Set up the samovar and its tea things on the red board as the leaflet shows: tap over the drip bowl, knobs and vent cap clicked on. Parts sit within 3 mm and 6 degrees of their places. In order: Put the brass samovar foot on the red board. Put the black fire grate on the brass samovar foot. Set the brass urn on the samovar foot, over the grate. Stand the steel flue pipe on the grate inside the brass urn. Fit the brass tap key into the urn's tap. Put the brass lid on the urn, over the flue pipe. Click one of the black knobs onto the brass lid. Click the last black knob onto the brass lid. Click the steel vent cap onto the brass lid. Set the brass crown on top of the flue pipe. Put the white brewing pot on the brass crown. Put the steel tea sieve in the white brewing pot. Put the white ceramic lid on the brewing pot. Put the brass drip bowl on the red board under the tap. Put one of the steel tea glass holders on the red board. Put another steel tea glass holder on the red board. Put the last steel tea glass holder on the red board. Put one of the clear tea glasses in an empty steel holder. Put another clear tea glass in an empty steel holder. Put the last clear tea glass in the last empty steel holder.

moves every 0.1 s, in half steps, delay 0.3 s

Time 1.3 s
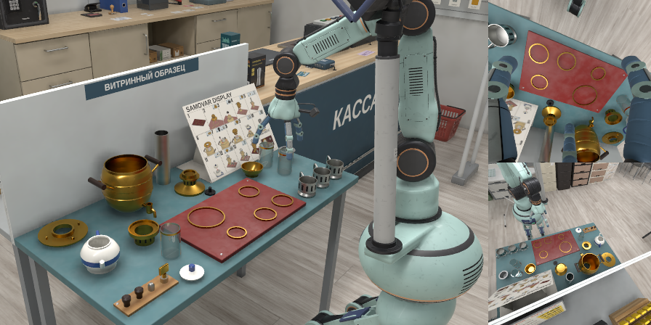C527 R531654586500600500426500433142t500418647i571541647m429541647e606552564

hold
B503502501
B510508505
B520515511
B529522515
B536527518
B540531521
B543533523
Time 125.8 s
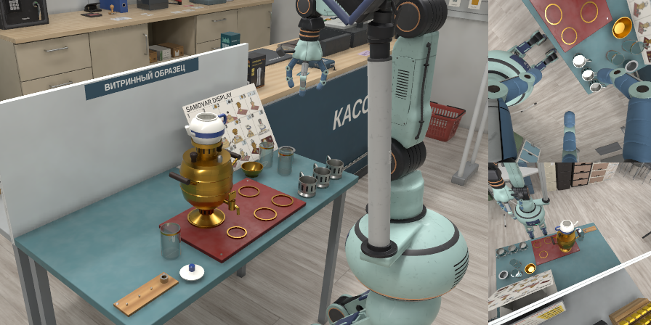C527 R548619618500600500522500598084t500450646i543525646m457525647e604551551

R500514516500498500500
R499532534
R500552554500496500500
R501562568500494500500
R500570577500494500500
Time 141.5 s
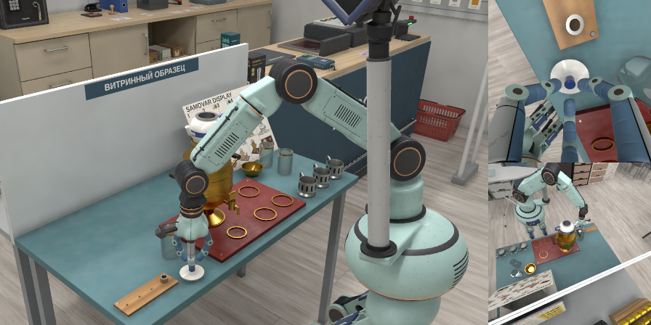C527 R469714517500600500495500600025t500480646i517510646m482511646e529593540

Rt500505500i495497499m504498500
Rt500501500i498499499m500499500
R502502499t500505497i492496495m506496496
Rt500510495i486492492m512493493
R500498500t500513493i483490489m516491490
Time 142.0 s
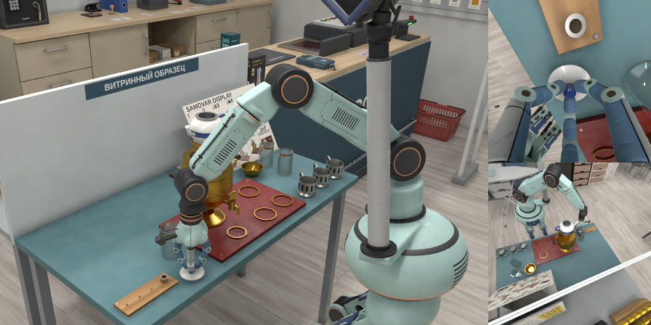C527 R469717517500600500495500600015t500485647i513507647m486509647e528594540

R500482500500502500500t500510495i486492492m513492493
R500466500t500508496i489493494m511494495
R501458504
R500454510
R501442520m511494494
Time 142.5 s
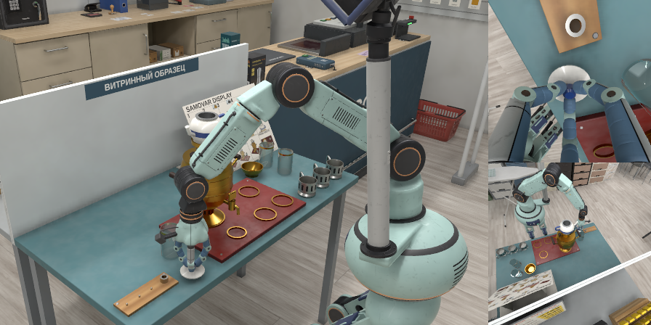C527 R469714517500600500495500600013t500486646i512507646m486508646e530592540

R503430533t500509496
R504418543t500510495i486492493m513492493
R503410546t500512494i485491491m514491491
R505404547i484491490m515491491
R503404549
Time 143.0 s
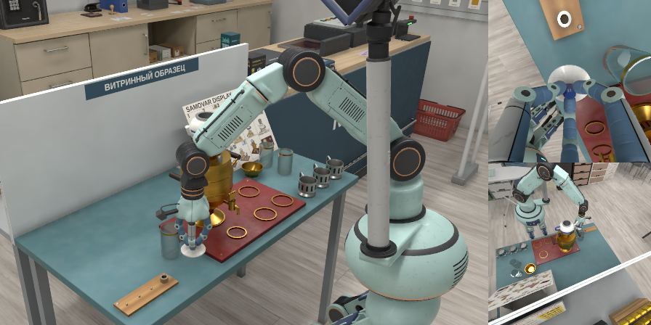C527 R469696524499600500495500600013t500486646i512507646m487508646e537582545

R503404549
R503404549500498497500
R503406549
R503404549
R503404549
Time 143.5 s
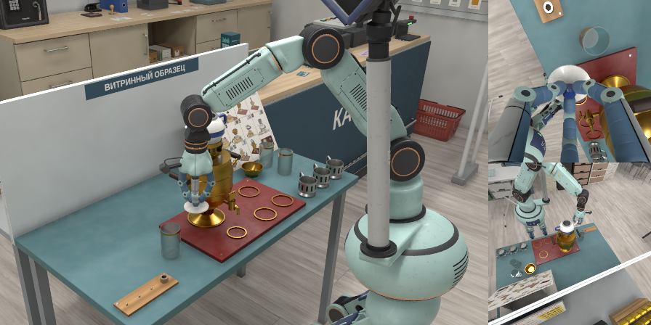C527 R471669538500600500495500600012t500486646i512506646m487508646e549571553

R503406546
R503404549
R503404549
R502408547
R503408549
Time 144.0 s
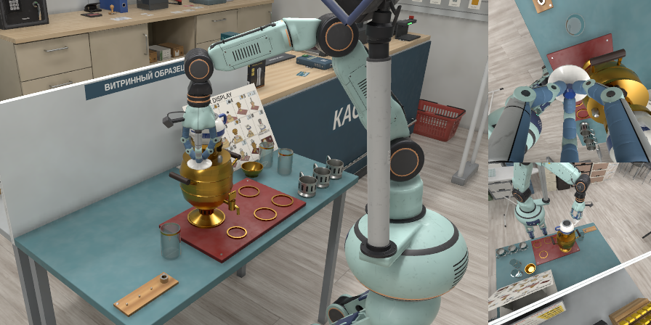C527 R472642551500600499494501600012t500486646i511506646m487508646e558565558

R504420553
R505434560
R505458573
R505478580
R504492576503498500500
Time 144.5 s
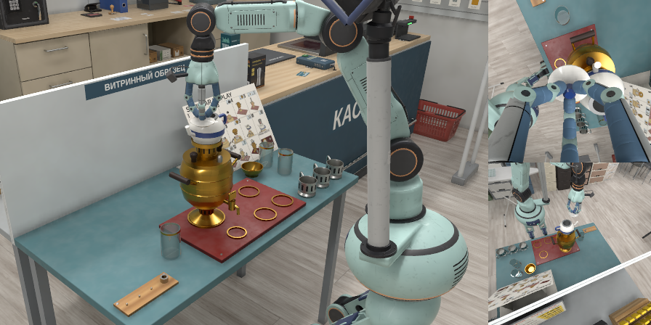C527 R473619566500600499494501600012t500486646i511506646m487508646e560564562

R505502560
R503512539
R499520518
R501514507
hold
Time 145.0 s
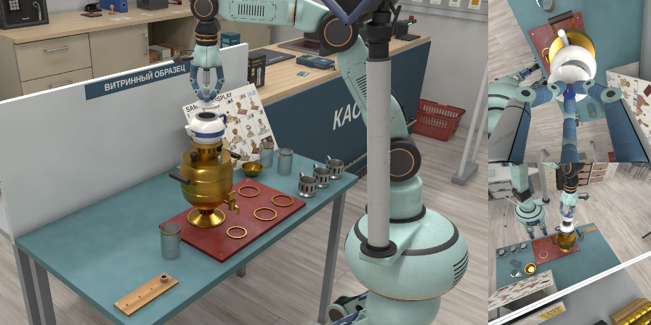C527 R475618583500600500493500600012t500486646i511506646m487508646e560565567

hold
R500500500
Rt500513493i485491491
R497508500499500498500
R496516501497500500500
R497522503497500500500
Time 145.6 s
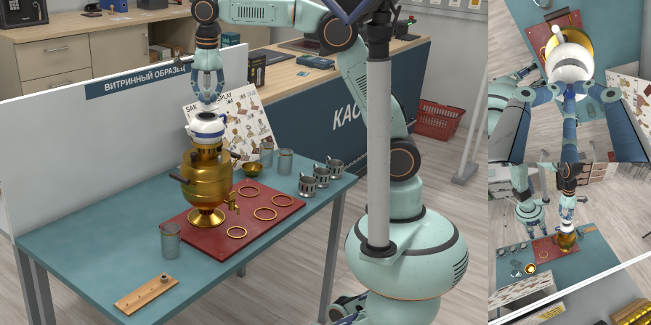C527 R475619584500600501493499600012t500486646i512506646m487508646e560565567

R501522502t500510495i488493493m513493493
R500518500t500508496i490494495m510494495
R499510498
R500508500
R502510499i489494494
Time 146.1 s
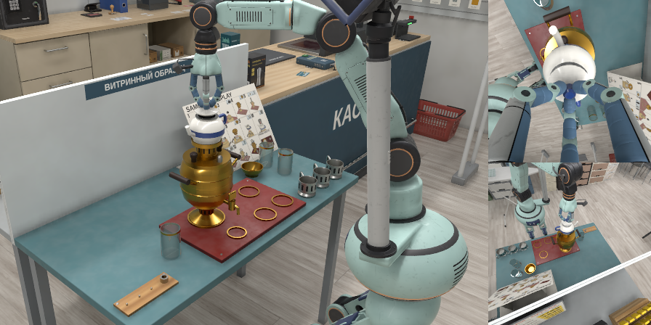C527 R474624585501600499493501600012t500486646i512506646m487508646e559565568

hold
hold
hold
Rt500504498i495497497m505497497
Rt500499500i500500501m501500500
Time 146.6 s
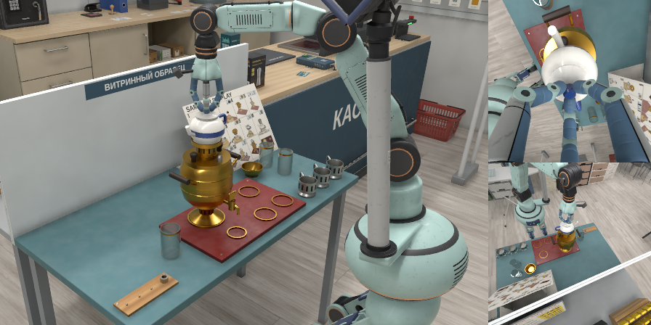C527 R474626585500600499493501600014t500485646i513507647m486508646e560565568

Rt500498500i502501500m498501500
Rt500496500i503502500m497502500
hold
Rt500498500
Ri502501500m500500501
Rt500499500i502501500
R500490500t500497500i504502500m498501500
R500470500t500497500i503502500
R500460503t500489500i510506500m490505500
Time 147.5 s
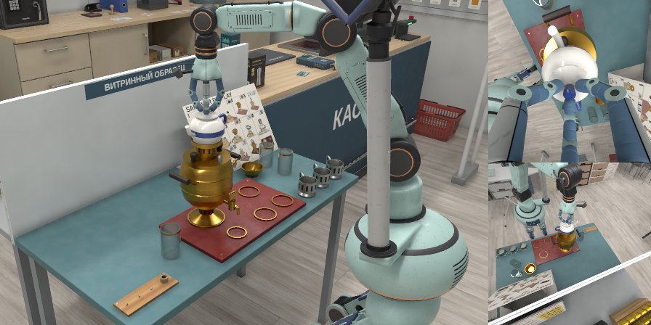C527 R474627584501600499493501600022t500481646i516509647m483510647e559565568

R502464506t500478500i519511500m481511500
R508476517t500469500i527516500m473516500
R517488530503498500500t500465500i531518500m468518500
R526498551504494502500
R538502572504492502500m487507499
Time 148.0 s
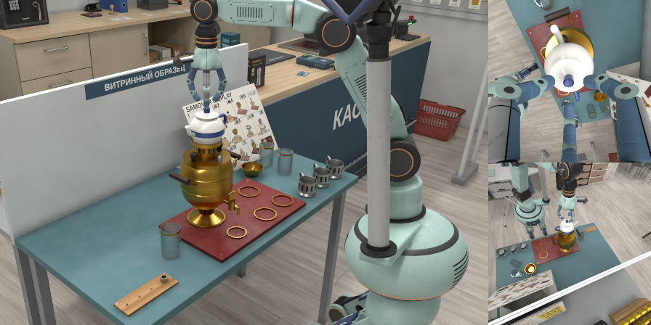C527 R475618586500600499493501600065t500458647i535520647m466520647e560565568

R543510583504492502500
R545524585506492501500
R540542578506492501500
R535560569504494499500
R532572562504496499500
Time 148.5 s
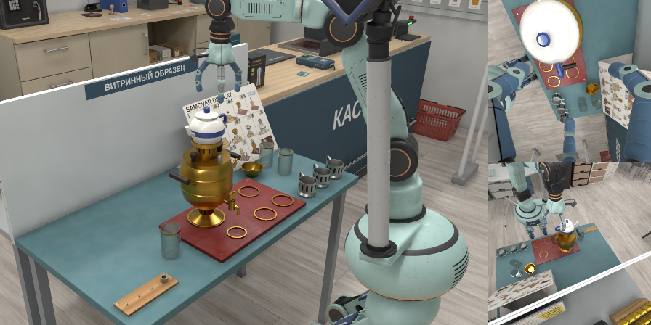C527 R485621606499600503486497599115t500434647i557533647m443533647e567562572

R531580557506494501500
R528580554504494502500
R528584554504496502500
R528582554506496501500
R530582553506494501500
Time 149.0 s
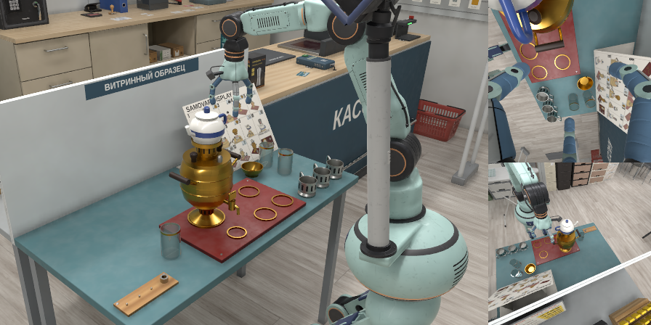C527 R494641623498600506481494598116t500434647i557533647m443533647e570562576

R528582552503494500500
R528584554503494500500
R527580553504496502500
R528584554506496501500
R528582554506494501500
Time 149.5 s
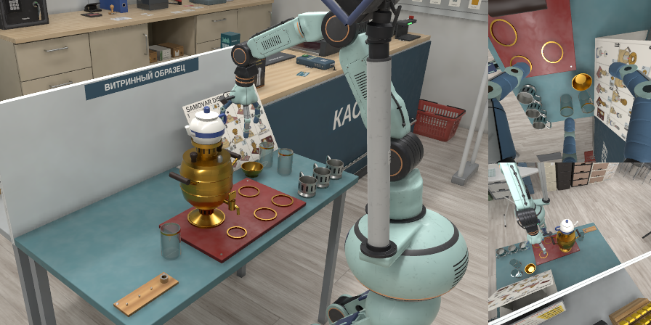C527 R502664638497600509476491597116t500434647i557533647m443533647e567566584

R528580554504494502500
R530582553503496500500
R527582553504496499500
R524578550506494501500
R521570539
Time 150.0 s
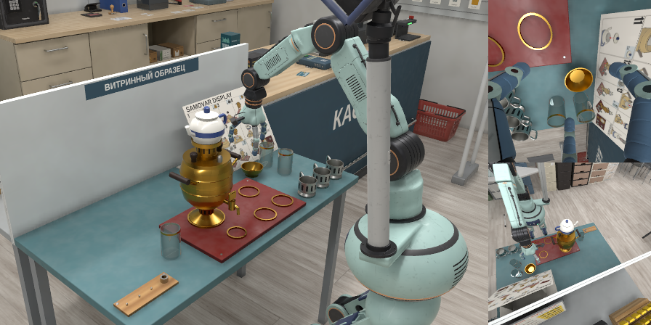C527 R510687654496599511472488595116t500434647i557533647m443533647e562574595

R516558526503498500500
R508546514
R501530504
R500512500
hold
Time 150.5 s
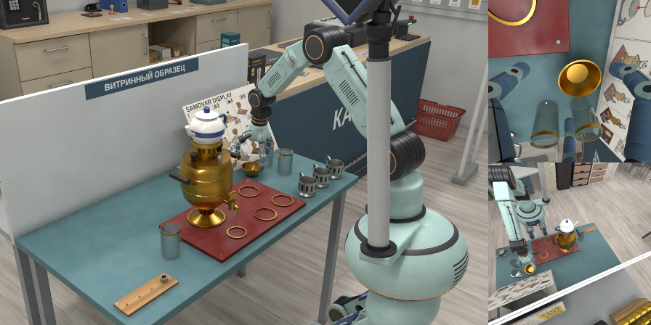C527 R515705663496599514469486594116t500434647i557533647m443533647e559584605

hold
hold
R497512505t500504500i498499500m503499500
R493526508501498502500t500508501i493496501m508496501
R496534508t500503500i499499500m502499500
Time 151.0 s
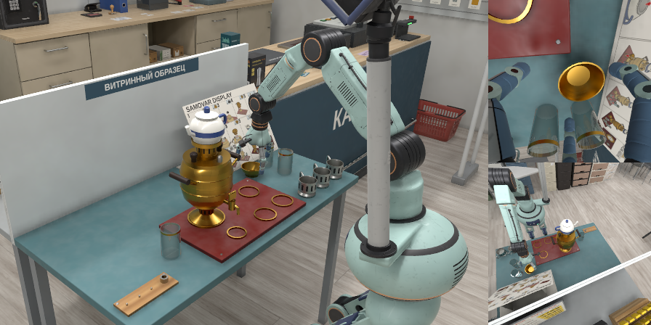C527 R515707663496599514469485594116t500434647i557533647m443533647e558585605

R498536507t500504500i495497500m505497500
R498530504t500497499i502501499m498501499
R498524504m498501500
R498512501t500497500
Ri501501500
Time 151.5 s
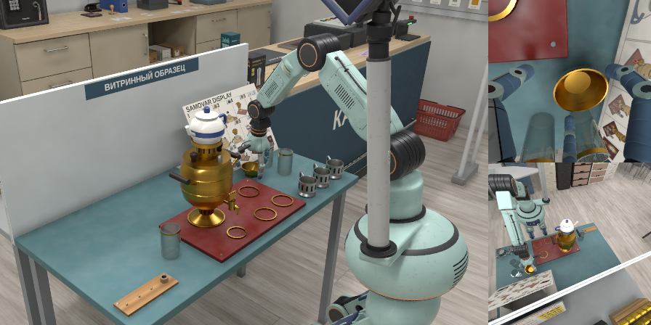C527 R514715665495599515468485593104t500440647i552530647m448530647e556590609

hold
R500500500t500506500i496498500m504498500
Rt500505500
Ri496498500m504498500
Ri496497500m504498500
Rt500501500i496497500m504498500
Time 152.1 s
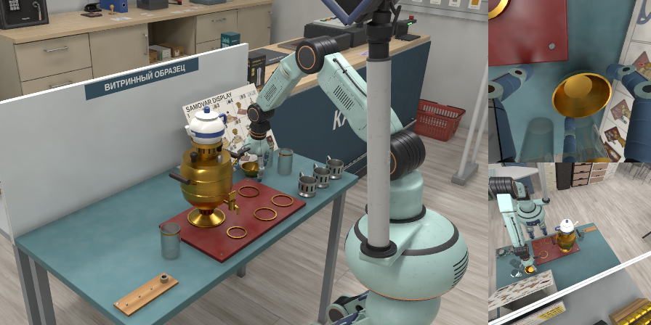C527 R514717665495599515468484593103t500442647i552530647m448530647e555591609

Rt500502500i496498500m504497500
Rt500503500i495498500m504497500
Rt500503500i499500500m499500500
Rt500503500m499501500
Rt500503500
Rt500503500
